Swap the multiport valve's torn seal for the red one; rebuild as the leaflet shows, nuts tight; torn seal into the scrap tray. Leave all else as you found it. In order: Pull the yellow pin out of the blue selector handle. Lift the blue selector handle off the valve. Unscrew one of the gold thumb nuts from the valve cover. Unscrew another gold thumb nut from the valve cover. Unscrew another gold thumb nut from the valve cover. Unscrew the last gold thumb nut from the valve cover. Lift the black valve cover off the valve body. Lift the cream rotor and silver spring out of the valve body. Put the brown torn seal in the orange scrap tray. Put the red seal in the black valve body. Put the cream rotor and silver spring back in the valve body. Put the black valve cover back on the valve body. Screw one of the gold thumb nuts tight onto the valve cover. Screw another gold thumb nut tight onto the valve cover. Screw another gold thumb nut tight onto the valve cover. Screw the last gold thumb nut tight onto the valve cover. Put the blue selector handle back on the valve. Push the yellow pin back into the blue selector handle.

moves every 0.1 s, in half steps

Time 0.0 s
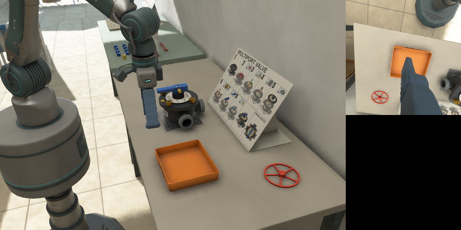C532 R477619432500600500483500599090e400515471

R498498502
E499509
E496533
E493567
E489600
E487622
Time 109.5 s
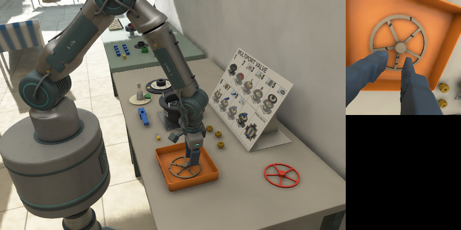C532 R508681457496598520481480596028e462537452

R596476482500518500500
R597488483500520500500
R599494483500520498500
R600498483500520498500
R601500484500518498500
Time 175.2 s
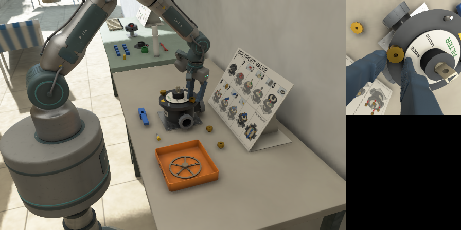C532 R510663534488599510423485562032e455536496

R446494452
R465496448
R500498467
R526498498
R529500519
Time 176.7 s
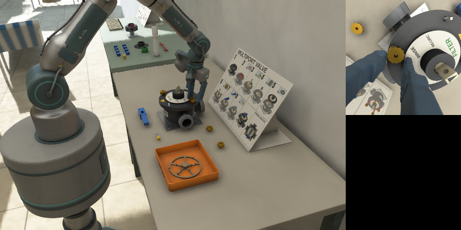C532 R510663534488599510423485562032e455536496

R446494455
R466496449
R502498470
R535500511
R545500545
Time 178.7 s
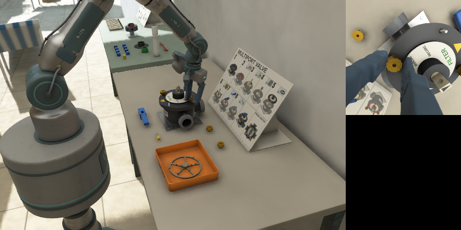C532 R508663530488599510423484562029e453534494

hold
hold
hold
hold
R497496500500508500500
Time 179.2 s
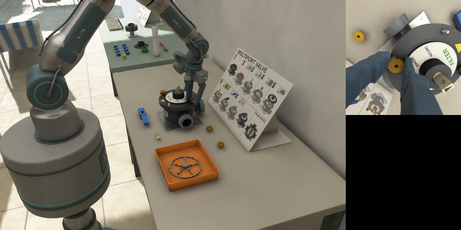C532 R509663530487599510423484562025e454534494

R500496503500542500500
R504496507500580500500
R506498505500594500500
R507498504500592500500
R506498502502584501500
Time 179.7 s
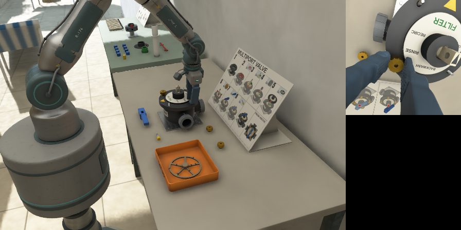C532 R511663531497599515481485597025e452532493

R506498501502574500500
R504498498502566500500
R504500498502560500500
R504500497502554500500
R505500496500550500500
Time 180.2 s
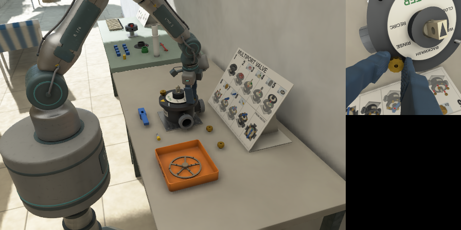C532 R513663531505599515534484593025e450531493

R503500497500546500500
R501500497500540500500
R501500497502524499500
hold
hold
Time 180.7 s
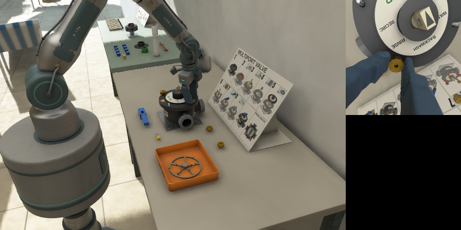C532 R513663531508599513553484583024e449530493

R499498498500500500500
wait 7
R499498498500500500510
hold
hold
hold
hold
hold
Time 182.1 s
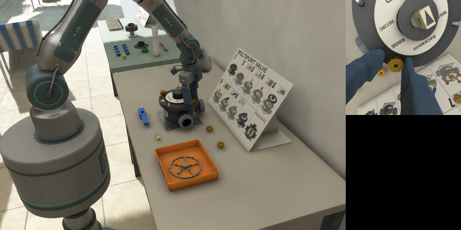C532 R514663531508599513554484583035e449530493

R498486501
R502476499
R506468488500492500500
R513468470497480500500
R523480447496462501500
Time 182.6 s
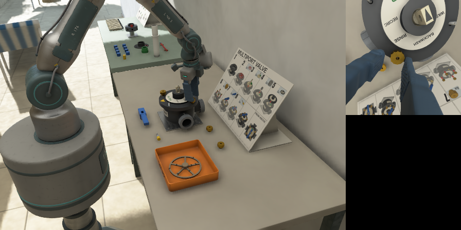C532 R515658529507599513550485585035e448528491

R531500426492446503500
R533524417493440504500
R534540419493442503500
R533550424492444500500
R531554425492444499500
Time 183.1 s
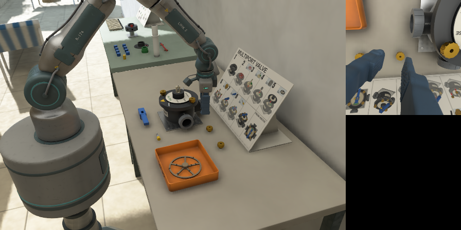C532 R524665508499600508498492600035e458535484

R531554425492446498500
R531554427492446497500
R528550432493450496500
R526544439493456496500
R520532452495466496500
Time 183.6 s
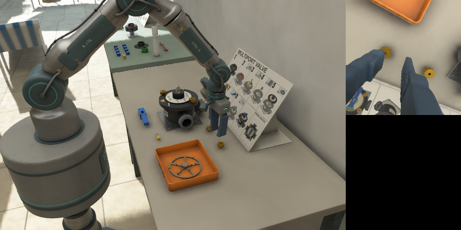C532 R532678491498600502456497590035e469545478

R512522468497476496500
R505510484498488499500
R501502496498496499500
hold
hold
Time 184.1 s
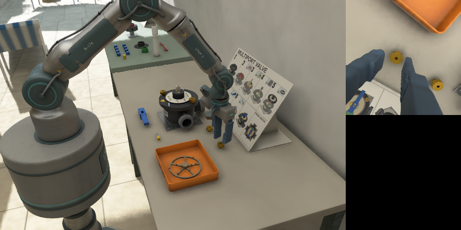C532 R535682485500600500442500582035e471548476

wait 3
R498498503
hold
hold
R498496499
hold
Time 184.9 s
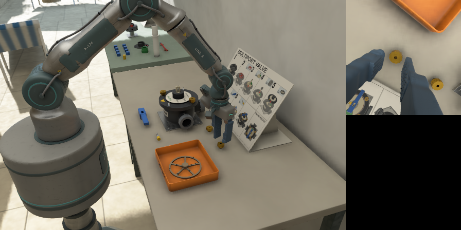C532 R535682486500600500443500582035e471548476

R498508499
R498526499
R498536499
R498534499
R498524499
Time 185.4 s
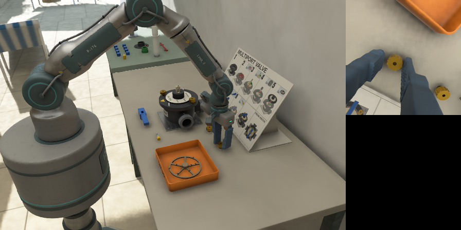C532 R535690486500600500443500582035e474552477

R501512496
hold
hold
R500498500500500500495
hold
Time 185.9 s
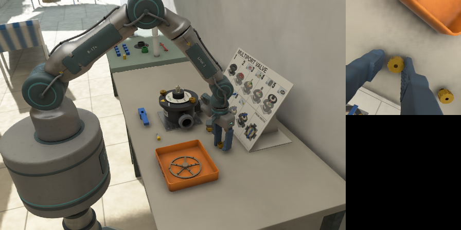C532 R536691485500600500443500582034e475553476

hold
R497496500
R497496500500500500471
hold
hold
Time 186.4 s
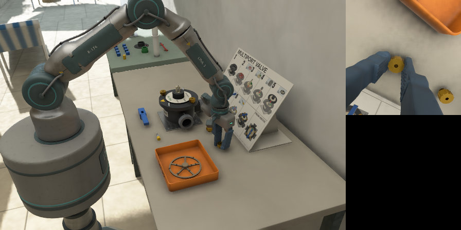C532 R536691485500600500443500582025e475553476

hold
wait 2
R497484500
R496470502500496500500
R481458513500482500500
R461456526500466500500
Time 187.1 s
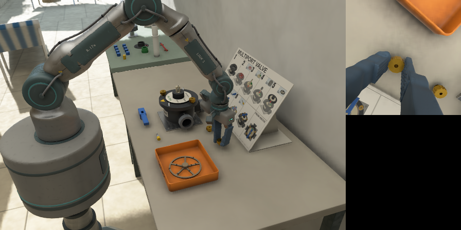C532 R535687486500600500440500580025e473549477

R443450539500448500500
R434448545500438500500
R429446549500434500500
R429446548501432502500
R430446548501432502500
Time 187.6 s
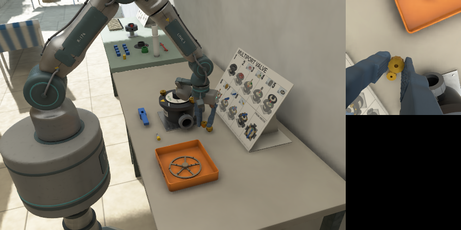C532 R517673498501600500406501533025e459535483

R428446548501432502500
R427448550500432502500
R426450550500430502500
R425458552500428500500
R425464553500428500500
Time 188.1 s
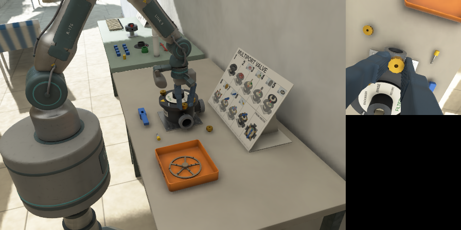C532 R500661510500600500403500476025e441523487

R429472548499434502500
R440480540501444503500
R459500526501462503500
R479516514502478501500
R490516505
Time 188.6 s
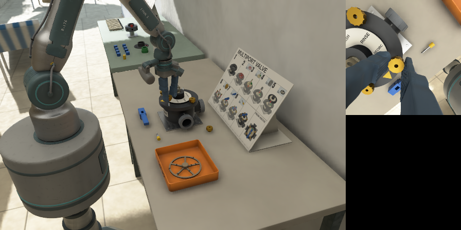C532 R485658521500600500428500431025e434520491

hold
hold
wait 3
R500498497
hold
R499498496
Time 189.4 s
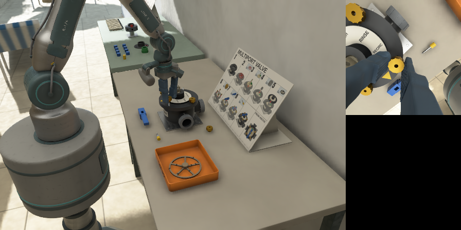C532 R485659521500600500428500431025e434520491

hold
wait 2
R499498499
R500502500
R500506500
R499508499
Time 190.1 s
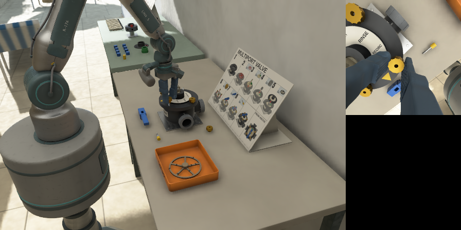C532 R485660521500600500428500431025e435521491

R499506499
R499506499
R499506499
R497506497
R497504497
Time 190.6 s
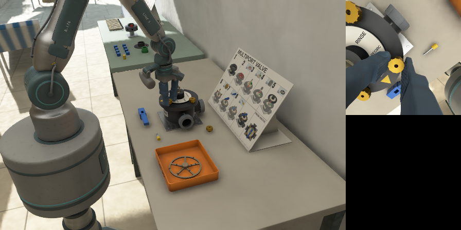C532 R485663521500600500428500431025e436522492

hold
hold
hold
hold
R494498503500548500500
R493498507500598500500
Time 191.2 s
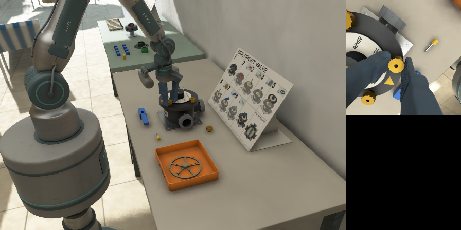C532 R484663522500600500413500450025e437522493

R495498511501618498500
R497498512501618498500
R500498510502618500500
R500498510502610500510
R501498506502570500504
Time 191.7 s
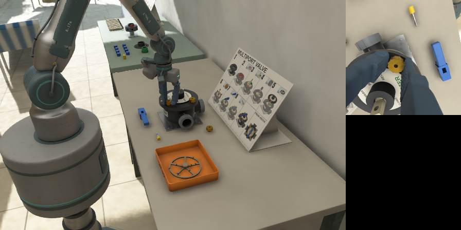C532 R484663525500600500413500549034e437522494

hold
R499498498502504499500
R500498500501500502500
R511496510509500514500
R520496520516498525500
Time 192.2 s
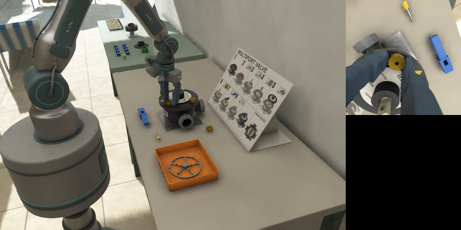C532 R485663527493600504416492553029e439524494

R507496524515498519500
R484496516
R459496481
R454496447500500500500
R474498443
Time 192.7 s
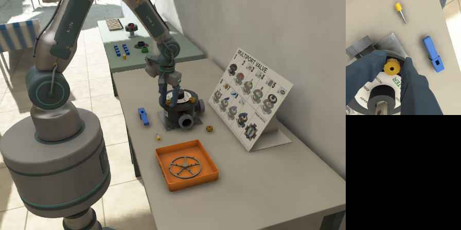C532 R481663523487599509416485552031e439523492

R505498469
R535498517
R542500551
R525500551
R490500524
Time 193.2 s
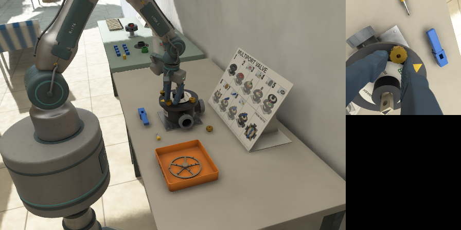C532 R486663530486599508416484552029e443526494

R460498479
R454496447
R473496445
R506496471
R533498515
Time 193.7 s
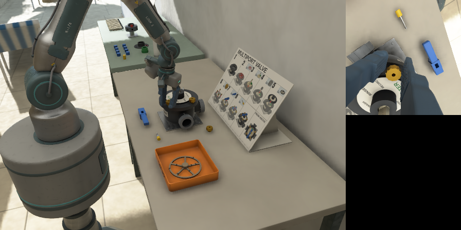C532 R482663522486599509416484552029e440523490

R541500549
R525500551
R490500527
R460498479
R453496445
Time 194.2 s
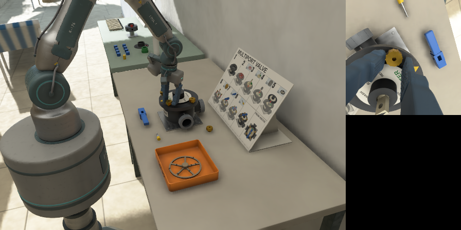C532 R483663526487599508416485552032e441524493

R472496444
R506498471
R535498517
R541500549
R525500551
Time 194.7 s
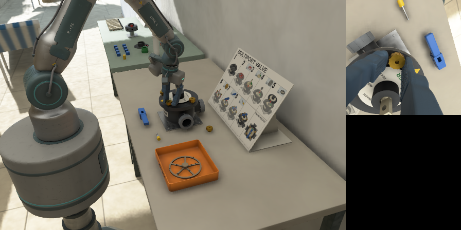C532 R486663528486599508416484552029e442525493

R490500527
R460498482
R453496445
R473496441
R503496466
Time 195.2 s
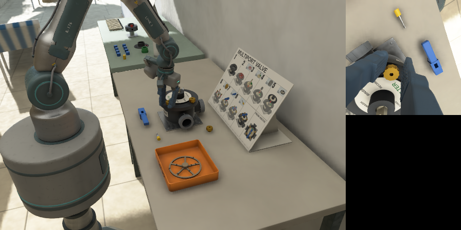C532 R481663521487599509416484552029e439523490

R524498502
R526500523
R525500521
hold
hold
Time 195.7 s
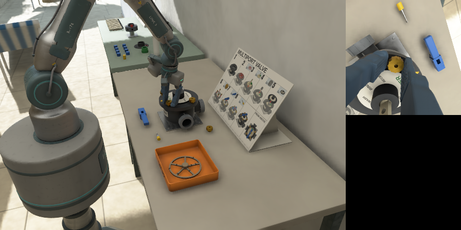C532 R484663525486599508416483552029e442525492

hold
R519500509
R525500524
R511498529
R486498518
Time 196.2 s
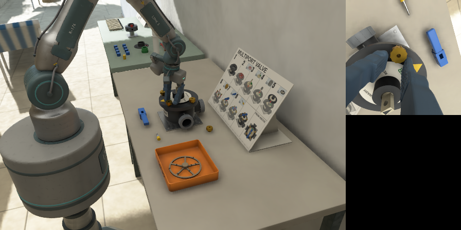C532 R486663530486599508416484552029e443526494

R460498480
R454496447
R473498443
R505498469
R535498517
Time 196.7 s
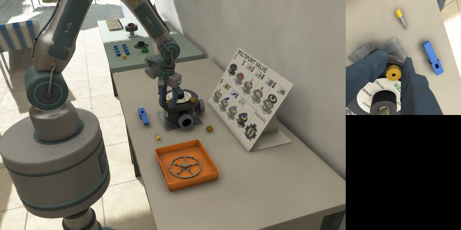C532 R482663521486599509416484552029e440523490

R542498551
R525498551
R490498527
R460498482
R454496447
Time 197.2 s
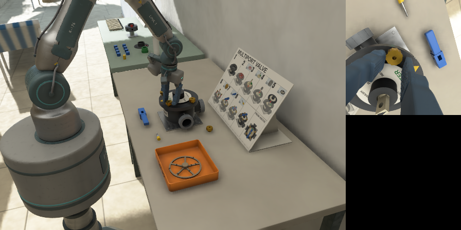C532 R483663527488599509416485552032e441524494

R471498442
R503498466
R532500514
R541500550
R527500554
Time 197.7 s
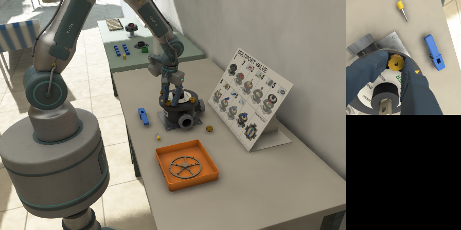C532 R485663527486599508416484552029e442525493

R497500537
R474498499
R476494470
R482496464
R497498478500502500469
